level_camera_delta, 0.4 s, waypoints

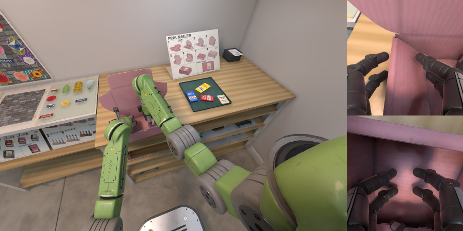R -132 623 493, 0 100 0, 51 0 -86, 25, tips 18 -21 147, 18 21 147, -18 21 146, -18 -21 146. L -271 594 459, -26 65 71, 94 -1 35, 43, tips 18 24 147, 18 -35 147, -18 -37 147, -18 47 146. Base. Head -19 50. Camera 1461, 0 76 65, 100 0 0

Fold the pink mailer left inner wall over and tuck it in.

R502513498499499500509t500500500i500508502m500510503r500500500 L494507500501500501494t500496500i500502500m500502500r500498501 B500500500 E500500
